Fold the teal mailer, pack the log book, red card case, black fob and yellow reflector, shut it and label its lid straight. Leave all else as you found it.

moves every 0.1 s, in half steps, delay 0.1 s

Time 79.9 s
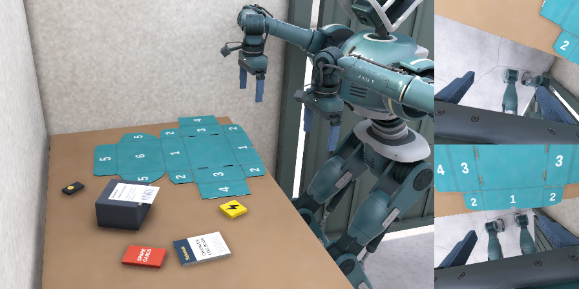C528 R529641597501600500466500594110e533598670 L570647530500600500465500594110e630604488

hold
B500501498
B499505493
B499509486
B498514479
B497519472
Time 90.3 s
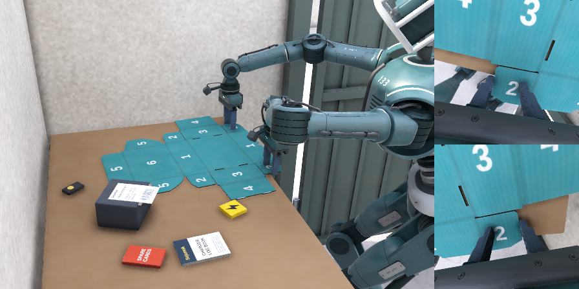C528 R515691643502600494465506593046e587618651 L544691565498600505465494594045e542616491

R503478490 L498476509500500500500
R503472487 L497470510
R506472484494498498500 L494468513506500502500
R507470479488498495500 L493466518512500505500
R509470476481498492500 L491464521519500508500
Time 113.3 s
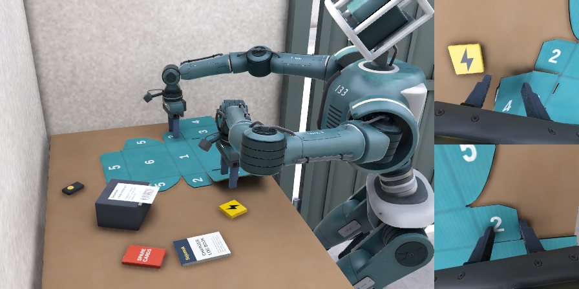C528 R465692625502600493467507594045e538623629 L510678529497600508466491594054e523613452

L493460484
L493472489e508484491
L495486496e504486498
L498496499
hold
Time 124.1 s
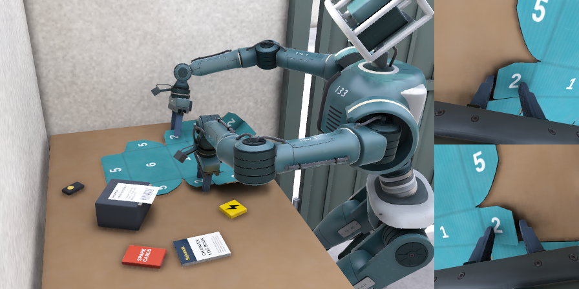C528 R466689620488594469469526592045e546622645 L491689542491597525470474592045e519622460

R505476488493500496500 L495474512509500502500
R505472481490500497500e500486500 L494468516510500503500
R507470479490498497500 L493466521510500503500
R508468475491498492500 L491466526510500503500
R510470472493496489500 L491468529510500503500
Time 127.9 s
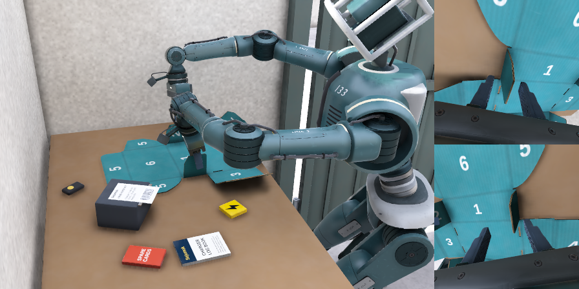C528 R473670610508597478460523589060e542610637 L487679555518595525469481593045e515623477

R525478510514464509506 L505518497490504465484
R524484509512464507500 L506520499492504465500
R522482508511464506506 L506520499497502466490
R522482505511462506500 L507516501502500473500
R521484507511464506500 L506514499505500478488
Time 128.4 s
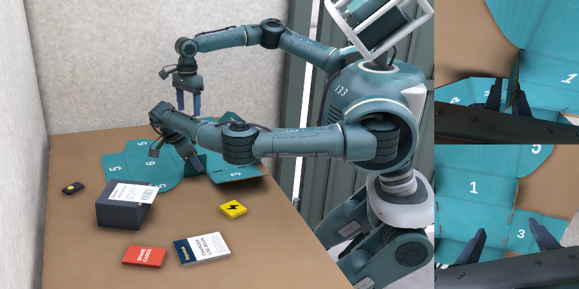C528 R480663613503600493430507571078e549602644 L489684554551584517469499595012e515631493

R518488507511470506500e515478510 L504510501
R512490505507480504500e512484507
R507494501504490501500e505494504 L500506500500500500500
R502500501500496500503
hold
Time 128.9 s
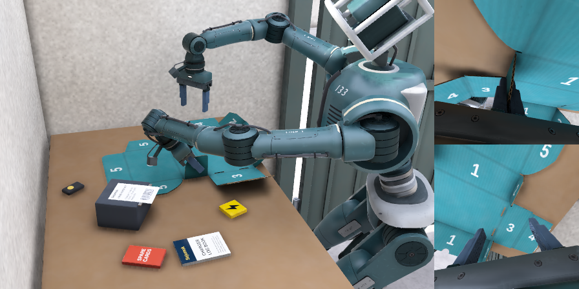C528 R484661614500600500417500555078e552599646 L490685554557580519469499595002e515632495

hold
hold
hold
R503500500501498498500 L502504501496502507500
R504502501501494498500 L503504503494502516500
R509502502500488500503 L506502502492502525500
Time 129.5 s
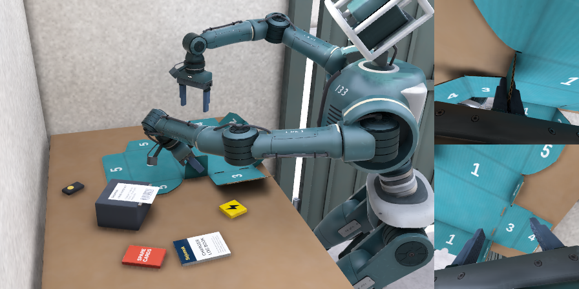C528 R484661614500600500416500554081e552600646 L490685554555582518469500595002e515631494

R512502505498482499504 L506502502491500529500e494468466
R516500506500478497500 L507500504488500534500
R519502505500476497503 L507500504488500537500
R519502505500474497500 L509502502488500539500
R518504507500474497503 L509502502488500539500
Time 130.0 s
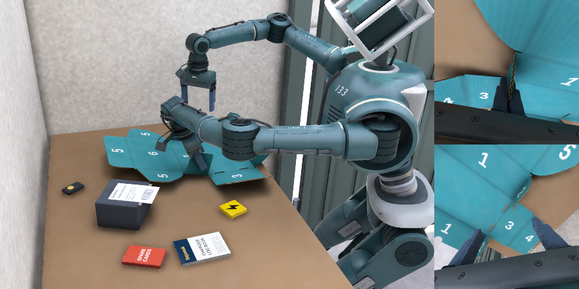C528 R488661615502600500407502538088e554600649 L492684555530595510470500595002e514622486

R519504505500472497500 L509504502488500539500
R519502505500472497500e511496509 L509504502489500538500
R519502505501474496500 L509504502489500538500
R519502505501474496505 L507506504488500537500
R519502505500474497500 L507506504487500538500e505462519
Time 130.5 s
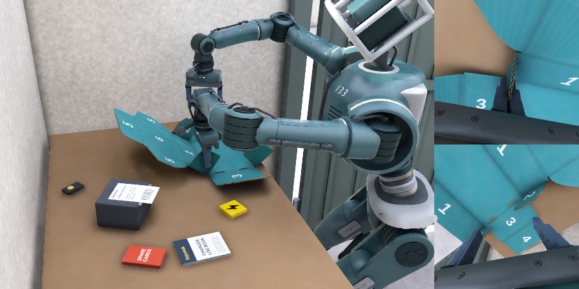C528 R494662616505600501401504513095e557600652 L495683556497600500470499595002e514614486

R519504508500474497500 L509508502488500539500
R518506507500474497500 L509508502489500538500
R519508505500472497505 L509508502488500537500
R519508505500472497500 L509510502488500537500
R519510505500474497500 L509510502489500535500
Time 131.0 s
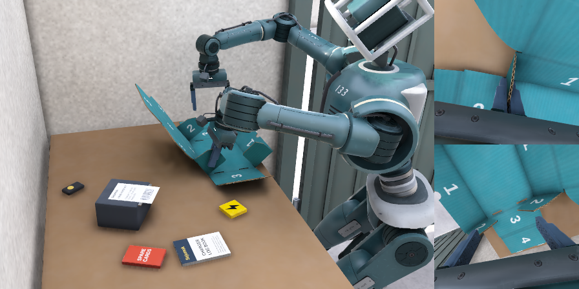C528 R499663618506600502401507488101e560602656 L497683557464593489469500595002e516607494

R516510506500478497500 L509512502490500534500
R512510505500482497500 L509510502491500529500
R507508504500486497500 L506510502494502523500
R506506502500492497503 L504510501496502515500
R503502500500496500500 L504508501498500509500
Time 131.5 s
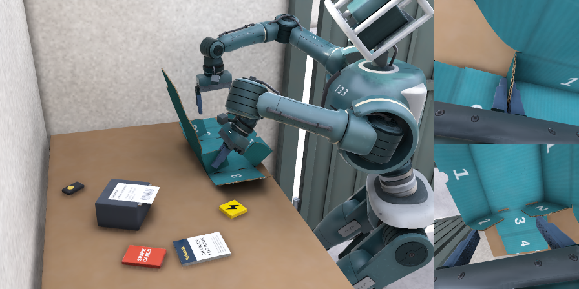C528 R503665619508600503405509471101e561603657 L499684557441578481470500595002e518606504

L502508501500500503500
R499500502
hold
hold
hold
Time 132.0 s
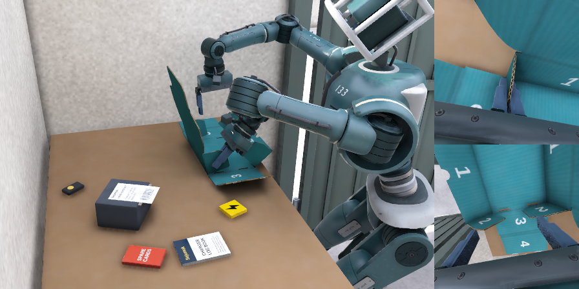C528 R503665619508600503405508470104e562603658 L499684557439577480469500595002e518606505

R500508500
R499516502e498498499
R500522503
R499520502
R500522503
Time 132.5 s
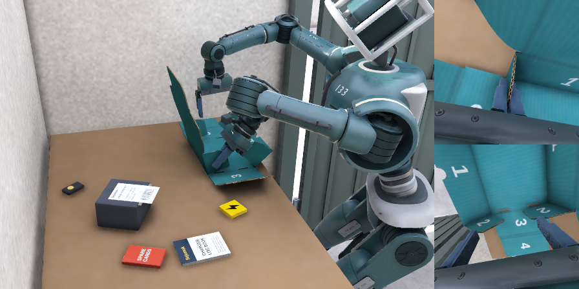C528 R503669620508600503405508470104e561604658 L499684557439577480469500595002e518606505

R500520503
hold
R499516502 L500506500501502498528
hold
R499514502499500502500
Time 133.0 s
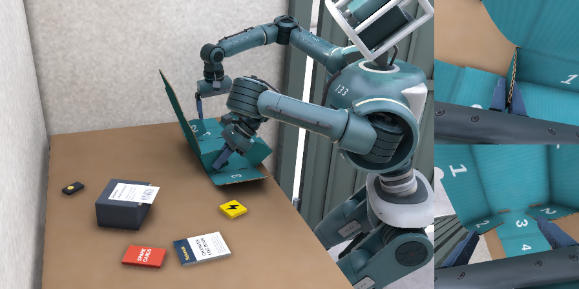C528 R503670620509600503405509470104e561604657 L499685557439577481470500595015e518606505

hold
hold
hold
R500514503499500502493 L502500501
R499514502 L506494502
R497514500500500500480 L512486505
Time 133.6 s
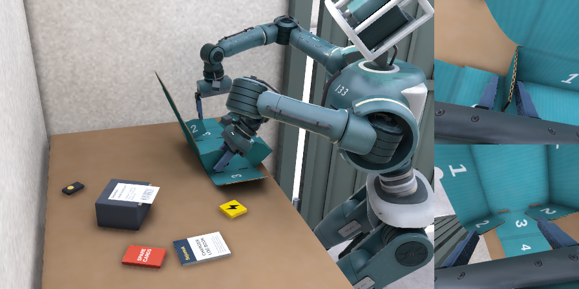C528 R503670620509600503405509470097e561604657 L500684557439577481470500595030e518606504

R496514499 L522472508e510478510
R494514498499500502482 L532460511
R493516496 L541450510500500497500
R493516496499500502483 L546446504502500494497
R493516496 L543450489505500488500
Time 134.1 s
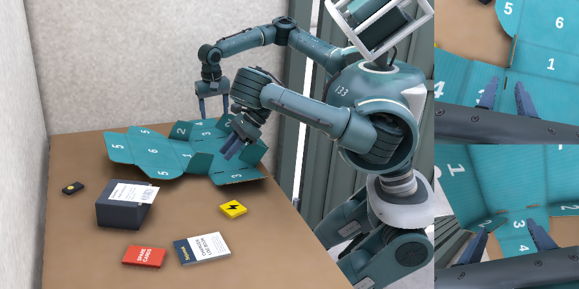C528 R501671619509600503405510469061e559605656 L509673559440578482470499595027e520599505

R493516496499500502485 L537460474508500481496
R494516498 L531470453514502470500
R494514498499500502485 L525478438518502463495e493496380
R494516498 L523484428519502458500
R493514496499500502486 L523486425519504458496
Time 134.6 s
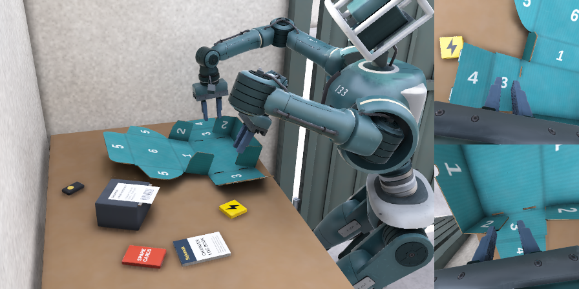C528 R499673618509600502405509469034e557606655 L518665546464593495471494596018e519596479

R493516496 L521492424518504460500
R493514496502500501487 L520498426516502462500
R494514498500502503500 L519512430513500469500
R494514498498502506494 L519524436509500479500
R496512499497500510500 L516532446505502488500
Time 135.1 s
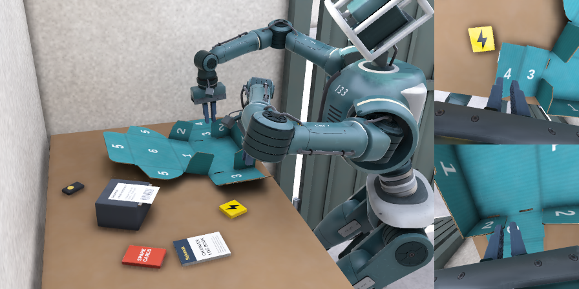C528 R497675617507600502405507470008e557607654 L524666527494599509470489595014e527607448

R498508499497500513500 L512536458502500494497
R500506500497500510500 L509532471500500497497
L504522483
L502510491
L500504497
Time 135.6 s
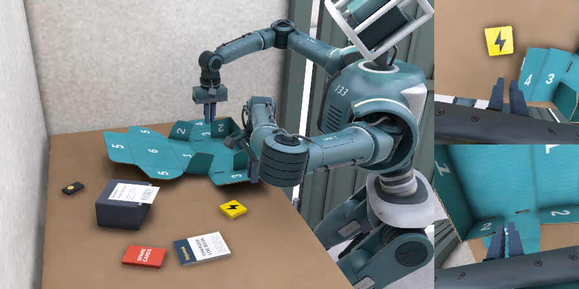C528 R496676617500600500405500470008e559608657 L526673520497599510471489595011e531612440

R502506501
hold
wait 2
L500484500500500500505e504484498
L499464502500500500514
L495442506
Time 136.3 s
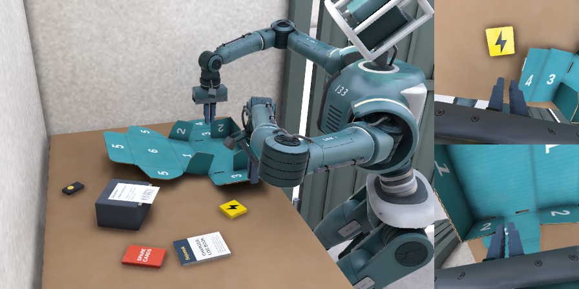C528 R496676617500600500405500470008e559608657 L526672520497599510471489595012e531610440

L488430511500500497508
L471442525499500492500
L453468541500500487500
L436496556500500484500
L424514567500502482500
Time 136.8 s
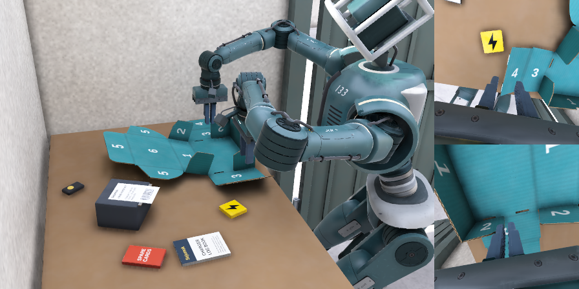C528 R496676617500600500405500470008e559608657 L518657526503599510470491595029e526605450

L420522571500502482500e454514590
L417524572500500482500e459516596
L419524570501500480500e464522603
L423526568500500482500
L439540558500500484500
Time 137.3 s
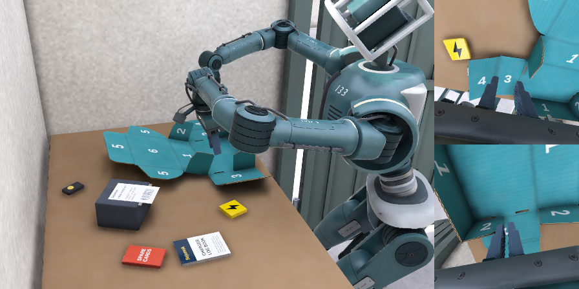C528 R496676617500600500405500470008e559608657 L496663545522597510470497595029e516610476

L458554548500500490494
L482566532499500494500
L502570517500500497488
L511564509
L512548505502500501497
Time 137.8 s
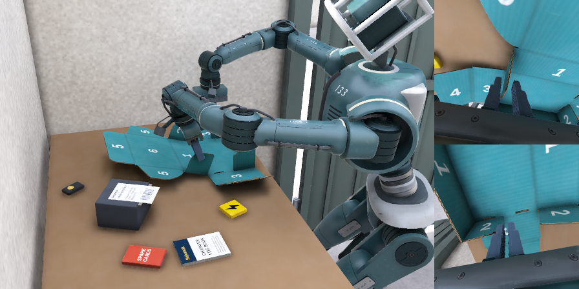C528 R496676617500600500405500470008e559608657 L490678554530595509470500595015e514621487

L510532503
L504520501
L502510501
Re500500500 Le500492503
hold
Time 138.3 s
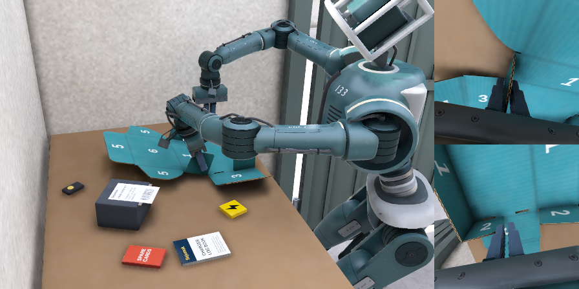C528 R496676617500600500405500470008e559608657 L492684555530595510470500595012e514623487

L500498500500500500488
hold
hold
hold
hold
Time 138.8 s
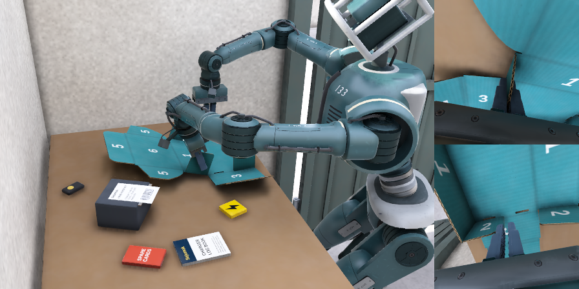C528 R496676617500600500405500470008e559608657 L492684555530595510470500595002e514622487

hold
R502504501501500498506
hold
R503502500498500499514
R503500500
R503498503501500498520
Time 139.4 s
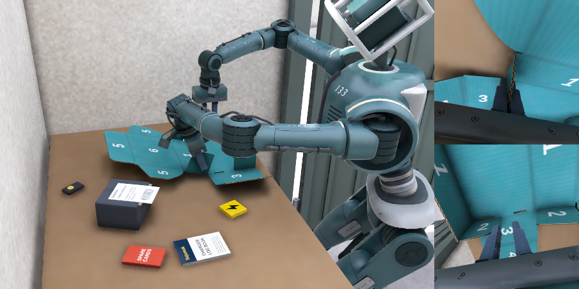C528 R496675617500600499405499470026e559607657 L492684555530595510471500596002e514622487

R503496503501500498500
R506498502501500498523
R506498502
R506498502498500499522
R503498503498500499500
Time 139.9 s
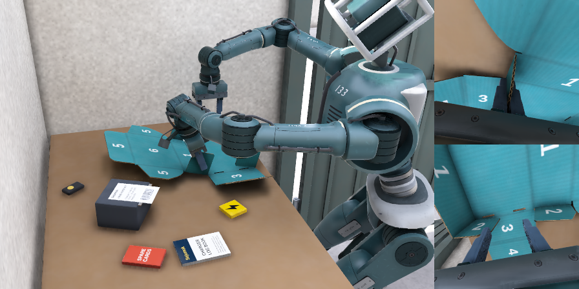C528 R496672617500600500405500470066e559606657 L492684555530595510470499596002e514622487

R503498503500500500518
R503494503501500498500
R507488504500500497509e503488500
R510476503501500496500
R513464503502500494503
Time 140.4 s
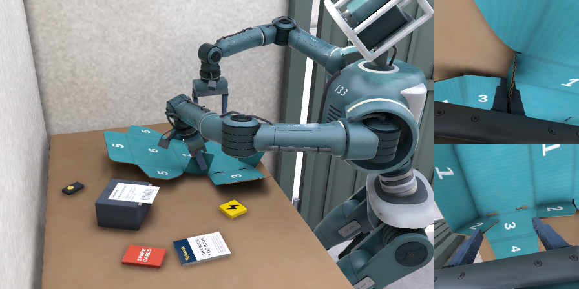C528 R497669618502600500405502470089e560605656 L491684555530595510470500595002e514622487

R513460503504500493500
R513460503502500494500
R510470503502500494500
R509482505501500496500
R504490501
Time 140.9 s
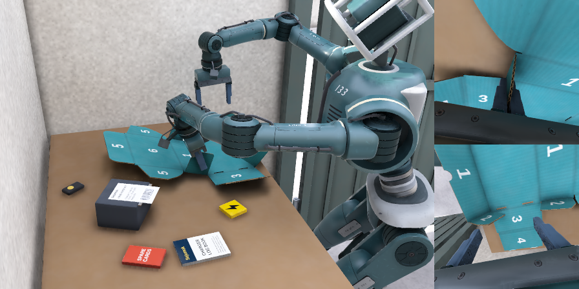C528 R501659619508600503405509470092e561601656 L492684555530595510470500595002e514622487

hold
hold
hold
R500504500 L502500501496500507500
R500504500500500500503 L506498502494500516500
R500506500 L506498502494500523500
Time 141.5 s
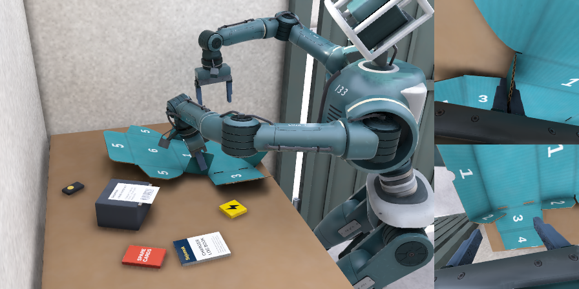C528 R501659619508600503405509470092e561601656 L492684555526596508470500595002e514620486

R497508500 L506498502493500528500
R497510500 L509498502490500531500
R498510499 L510498503488500534500
R500508500 L510498503489500535500
R500508500 L510500503489502535500
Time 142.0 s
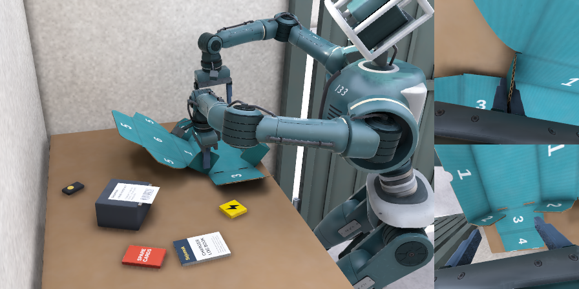C528 R501661619508600503405509470095e560602656 L494683556498600500469500595002e515613486

R498510499 L509500502489500535500
R497510500 L510502503488500534500
R499508502 L510502503488500534500
R500508500 L510504503488500534500e508476543
R500510500e500498497 L509504502489500532500e508478543
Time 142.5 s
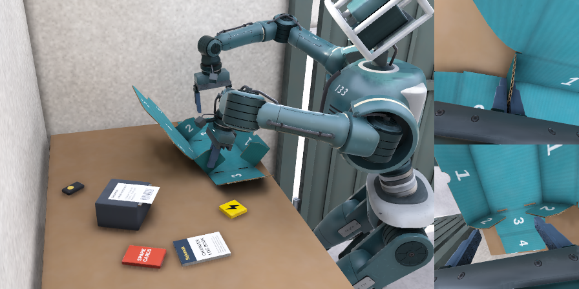C528 R500664619508600503405509470095e560603656 L497683557466593490469499595002e516606494

R497508500 L507504504490500528500
R497504500 L506504502492500522500
R500504500 L506504502494500516500
R500504500 L503502500497500510500
L502502501
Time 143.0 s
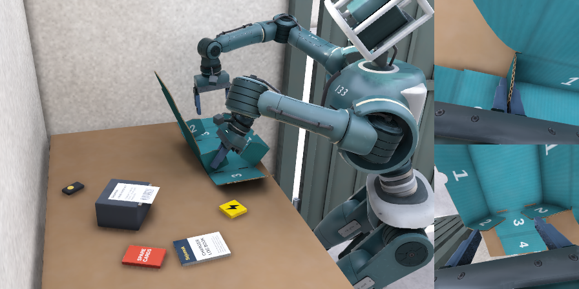C528 R500665619508600503405509470095e560603656 L498684557446582483470499595002e518604502

hold
hold
R499506502500498500500
R497514503501498498503
R499520504501498498500
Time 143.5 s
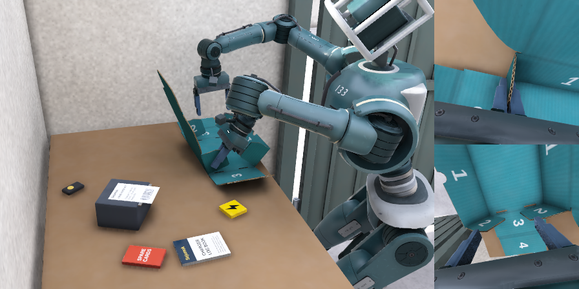C528 R500667619509600503405509470097e559603656 L498684557445582483470499595002e518604502

R499520504500498497500
R496518505500498497500
R496516505
R499510502500498500500
L498502499500500500528
